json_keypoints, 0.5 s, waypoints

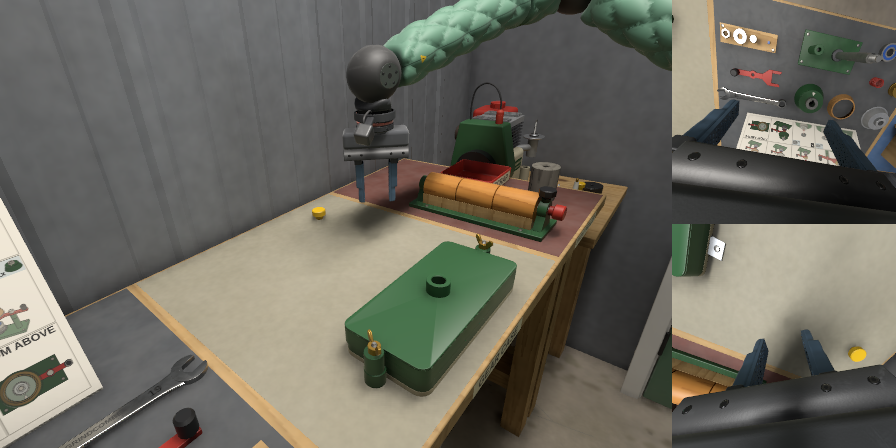R 673 63 92, -1 0 -100, 74 67 -1, 44. L 538 659 275, 0 0 -100, 0 100 0, 110. Camera 247 567 366, 66 -61 -45, -70 -71 -7
{"right": {"points": [673.7, 63.1, 212.4, 649.0, 41.7, 92.6, 696.8, 84.5, 92.2]}, "left": {"points": [538.0, 658.7, 395.5, 537.9, 723.7, 275.4, 537.8, 593.7, 275.5]}}

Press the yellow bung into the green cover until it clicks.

{"right": {"points": [822.7, 74.2, 192.2, 798.9, 53.0, 72.2, 846.3, 96.2, 72.3]}, "left": {"points": [538.5, 658.8, 395.0, 538.4, 723.8, 275.0, 538.4, 593.8, 275.0]}}
